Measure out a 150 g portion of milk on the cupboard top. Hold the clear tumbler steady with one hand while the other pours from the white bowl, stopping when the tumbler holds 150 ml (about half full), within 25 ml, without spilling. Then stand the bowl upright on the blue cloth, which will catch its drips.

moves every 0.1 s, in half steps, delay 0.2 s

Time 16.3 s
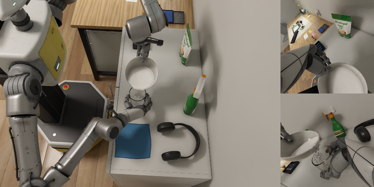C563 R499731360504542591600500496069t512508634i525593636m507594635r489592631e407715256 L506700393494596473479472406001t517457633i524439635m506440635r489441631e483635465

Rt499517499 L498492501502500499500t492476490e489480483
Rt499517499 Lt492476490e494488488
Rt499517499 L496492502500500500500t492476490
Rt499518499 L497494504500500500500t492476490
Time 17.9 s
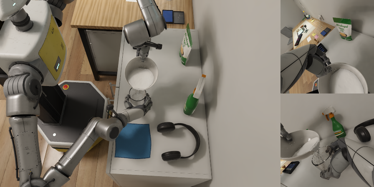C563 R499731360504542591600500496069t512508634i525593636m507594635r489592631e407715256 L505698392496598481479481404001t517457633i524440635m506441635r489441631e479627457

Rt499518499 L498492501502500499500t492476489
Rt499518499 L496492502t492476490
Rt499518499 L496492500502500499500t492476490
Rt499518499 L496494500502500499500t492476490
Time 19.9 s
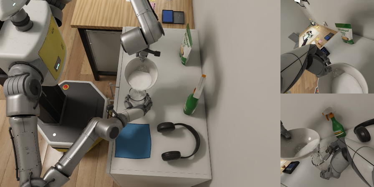C563 R499731360504542591600500496069t512508634i525593636m506594635r489592631e407715256 L505695390499600494478494403001t517457633i524440635m506441635r488441631e473621446

Rt499519499 L498500505492500502500t492476489
Rt499519499 L497502508486500503500t492475489
Rt499520499i500490500m500493500 L498506510478500505500t492476489
Rt499520498 L499508512471500506500t492476490
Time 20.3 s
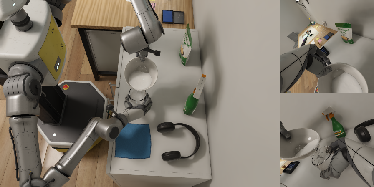C563 R499731360504542591600500496069t512508634i525593636m506594635r489592631e407715256 L505696391499600492478492403001t517457633i524440635m506441635r488441631e474621447

Rt499521498 L500510513468500508500t492476490
Rt499522498i499489499m500493499r501497500 L500510513468500508500t492476489
Rt499521498 L501512515470500507500t492476489
Rt499521498 L500510513471500506500t492476489
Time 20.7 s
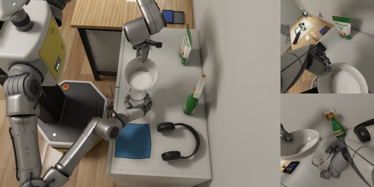C563 R499731360504542591600500496069t512508634i525593636m507594635r489592631e407715256 L505699392495596474479473406001t517457633i524440635m506441635r488441631e477623460

Rt499520498i499490499 L499508512476500506500t492476489
Rt499519499i500491500 L498504510482500505500t492476490
Rt498518499i500492500m500494500r500498500 L499502507486500503500t492476490m500512494
Rt498517499 L497500504t492476490
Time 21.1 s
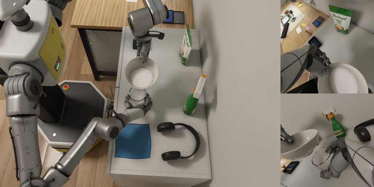C563 R499731360504542591600500496068t512508634i525592635m507594635r489592631e407715256 L505701393491589455480454413000t517457633i524440635m506441635r488441631e479628473

Rt498517499 Lt492476489
Rt499518499 Lt492476489
Rt499518499m500494499 Lt492476489m498512493
Rt499518499 Lt492476489
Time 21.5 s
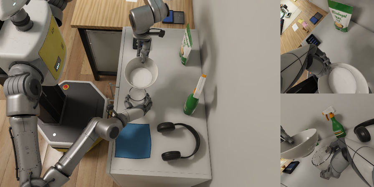C563 R499731360504542591600500496069t512508634i525593635m507594635r489592631e407715255 L505702393490586451481450416001t517457633i524440635m507441635r488441631e479630476

Rt499518499 Lt492476489
Rt499518499 L497496504t492476490
Rt499518499 Lt492476490
Rt499518499 Lt492476490
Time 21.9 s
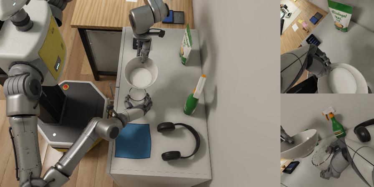C563 R499731360504542591600500496069t512508634i525593635m507594635r489592631e407715256 L505702393490586451481450416000t517457633i524440635m506441635r488442631e479630476

Rt499514500i499493500m500495500 Lt492476490
Rt500505500i500498500m500498500r500499500 Lt492475490
Rt500499500i500501500m500501500r500501500 Lt492475490
Lt492475490
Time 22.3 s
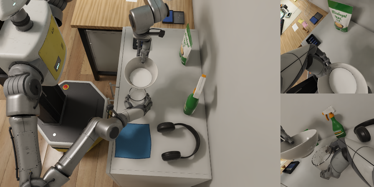C563 R499731360504542591600500496069t512508634i525593635m507594635r489592631e407715256 L505702393490586451481450416001t517457633i524440635m506441635r488442631e479630476

Rt500499500i500501500m500501500r500501500 Lt492476489
Ri500501500m500501500r500502500 Lt492476489i498515493
Rt500497500i500503500m500503500r500503500 Lt492476489
Rt499494500i500508500m500506500r500508500 Lt492476489
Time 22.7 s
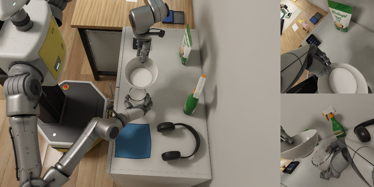C563 R499731360504542591600500496072t511506634i525595635m507595635r489593631e407715256 L505702393490586451481450416001t517457633i524440635m506441635r488441631e479630476

Rt499491500i500510500m500509500r500511500 Lt492476490
Rt498490500i500510500m500511500r500512500 Lt492476490
Rt498490499i500509500m500511500r500511500 Lt492476490
Rt499493499i499504500m500508500r499508500 Lt492476490
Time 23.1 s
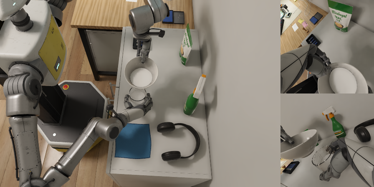C563 R499731360504542591600500496085t510500634i525602636m507601635r489601632e407715256 L505702393490586451481450416000t517457633i524440635m506441635r488441631e479630476

Ri500504499 Lt492476490
Lt492476490
Lt492476490
Lt492476490
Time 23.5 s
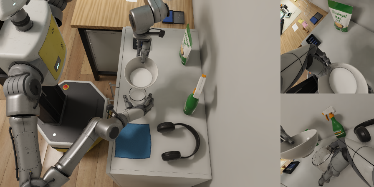C563 R499731360504542591600500496104t509490633i525610635m507612635r489613632e407715256 L505702393490586451481450416001t517457633i524440635m506441635r488441631e479630476

R498498501 Lt492476490
R497494495 Lt492475490
R497490486 Lt492475490
R497484472 Lt492475490
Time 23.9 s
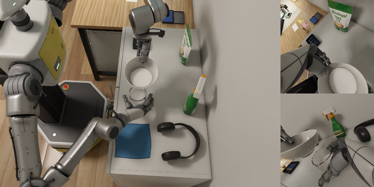C563 R499731360504542591600500496104t509490633i525613634m507613635r488613632e407715256 L505702393490586451481450416001t517457633i524440635m506441635r488442631e479630476

R497476459 Lt492476489
R493466443497500499500 L497496499494500501500t492476489
R490456433493500499500 L496496497492500502500t492476489e501502502
R483442432487500500500 L495496494489500501500t492476489
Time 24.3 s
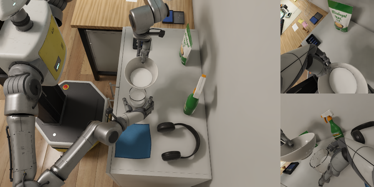C563 R499728354504542591600500496104t509490633i525613634m507613635r488613632e404706252 L505702393490586451481450416001t517457633i524440635m506441635r488441631e479630476

R479434439483500502500 L494496489485500501500t492476490
R483446459487500500500 L494498492488500502500t492476490
R489468479491500500500 L495498496492500502500t492476490
R493478486496500500500 L496498493492502502500t492476490
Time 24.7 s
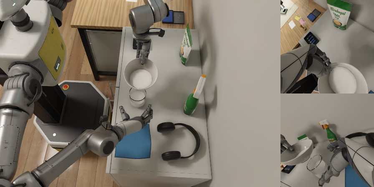C563 R496717339504549587600500496104t509490633i525613634m507613635r488613632e397671250 L505702391489583445482444419000t517457633i524440635m506441635r488441631e480631478

R492480489496500500500 L496496493492500502500t492476489
R490480489494498501500e495480507 L496496497494500501500t492476489
R490480489494498501500 L495496498494500501500t492476490
R482488491493496504500 L496498497492500502500t492476490
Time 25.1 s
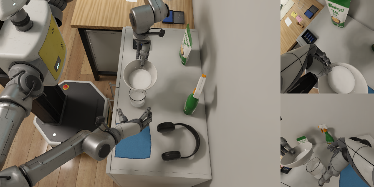C563 R495711334505553584600499494104t509490633i525613634m507613635r488613632e393657253 L504703389487580441482440422001t517457633i524440635m506441635r488441631e480632479

R484490490493498504500 L496498497491500500500t492476490
R487474480492498502500 L494496488491498500500t492476490
R483446459487498500500 L487498466488496502500t492476490
R476428441480500501500 L480498445486492503500t492476490
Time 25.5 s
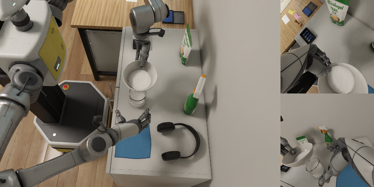C563 R494707331505557582600499495104t509490633i525613634m507613635r488613632e391655254 L504703388487578438483437424001t517457633i524440635m506441635r488441631e481633480

R475424434476500501500e450456521 L475498432489486501500t492476490
R474422437476498501500e459444530 L475496427496482500500t492476489
R475420439477498503500e464440535 L476496424497482499500t492476489
R477420442477498503500e468442537 L475498423497482499500t492476490
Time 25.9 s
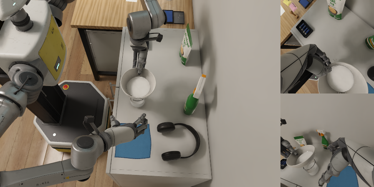C563 R490694319505568573600499494104t509490633i525613634m507613635r488613632e380647257 L501703376490573432488432428001t517457633i524440635m506441635r488441631e482634473

R478424444478500500500e473438543 L476500424496482500500t492476490
R479434452482500500500e480440544 L477506426496482500500t492476490
R483446464485500501500e489450540 L476516429497480499500t492476490
R488462472489500501500e497466529 L476528433497480499500t492476490
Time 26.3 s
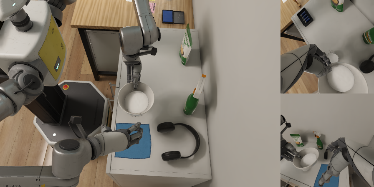C563 R485678305503580560600500495104t509490633i525613634m507613635r488613632e371633266 L496704358500573432498432427001t517457633i524440635m506441635r488441631e482633456

R491474482493498499500e500482513 L477536435497480499500t492476489
R494484492 L479544439497480499500t492476489
L478546441497480499500t492476490
L479548448497482499500t492476490
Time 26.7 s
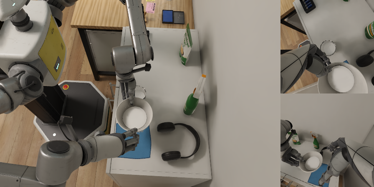C563 R482670298503585553600500496104t509490633i525613634m507613635r488613632e369624273 L492710342510573432509432427001t517457633i524440635m506441635r488441631e480635438

L485552458496484497500t492476490
L491550473496490497500t492476490
L494544488497494499500t492476489
L496536497t492475489
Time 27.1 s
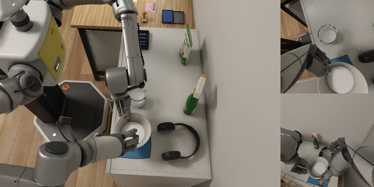C563 R482669297503585553600499496104t509490633i525613634m507613635r488613632e369624274 L489722330519573435519432429001t517457633i524440635m506441635r488441631e478641424

L496526502t492476489
L496516502t491476490
L497512504t491476490r501503499
L497506504497500499500t491476490
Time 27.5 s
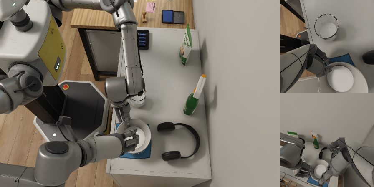C563 R482669297503585553600499496104t509490633i525613634m507613635r488613632e369624274 L489731328521573435521432430000t517457633i524440635m506441635r488442631e478646420

L497500504t491476489
Lt491476489r500504498
Lt491476489
Lt491476490
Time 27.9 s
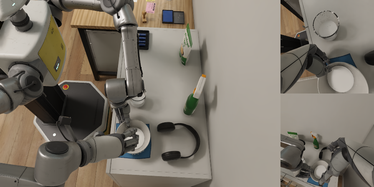C563 R482669297503585553600499496104t509490633i525613634m507613635r488613632e369624273 L488733328521573435521431430000t517457633i524440635m506441635r489441631e478647420

L498498501500500500500t495487495i499508497m500506497r500502499
Lt499499500i500501500m500501500r500500501
Lt500501500i500499500m500499500r500499500
L499498503
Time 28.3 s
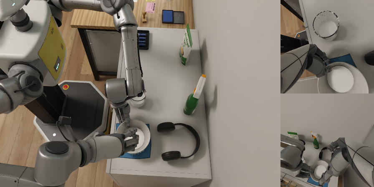C563 R482669297503585553600499496104t509490633i525613634m507613635r488613632e369624273 L488733328521573435521432430000t517457633i524440635m506441635r489441631e478647420

Lt500500499i500499499m500499499r500499499
Li500499500m500499500r500499500
Lt499504500i500495500m500495500r501495500
Lt498510501i500491501m500489500r500490500
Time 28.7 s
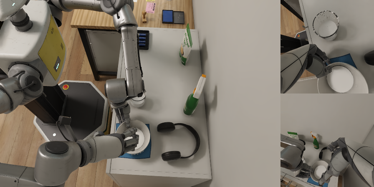C563 R482669297503585553600499496104t509490633i525613634m507613635r488613632e369624273 L488733328521573435521431430004t517459633i524438635m506440635r489440631e478647420

Lt498514501i500488501m500487500r500487500
Lt498514501i500488501m501487500r499486500
hold
hold
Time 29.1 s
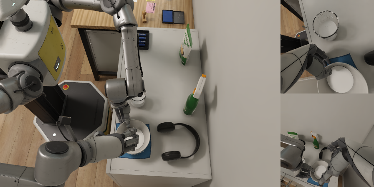C563 R482669297503585553600499496104t509490633i525613634m507613635r488613632e369624273 L488733328521573435521431430022t516468634i524429635m506430635r489430631e478647420

hold
Lt500501500
hold
hold
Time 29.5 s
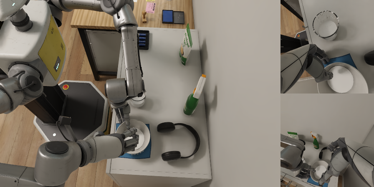C563 R482669297503585553600499496104t509490633i525613634m507613635r488613632e369624273 L488733328521573435521431430039t514476634i524422636m507422635r489421631e478647420

hold
hold
L497494504
L498488505
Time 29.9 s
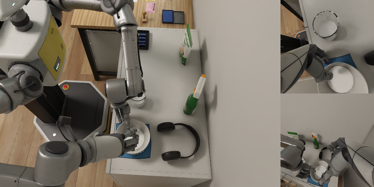C563 R482669297503585553600499496104t509490633i525613634m507613635r488613632e369624273 L488733328521573435521431430039t514477634i524422636m507422635r489421631e478647420

L497476506
L492460511e492472506
L488442515
L482424516
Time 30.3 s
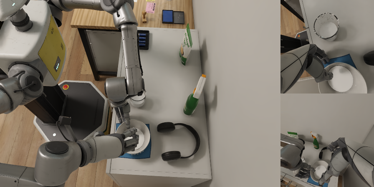C563 R482669297503585553600499496104t509490633i525613634m507613635r488613632e369624273 L488731329521573435521431430039t514477634i524422636m507422635r489421631e478646421

L475416517
L473416517
L472422515
L474434511
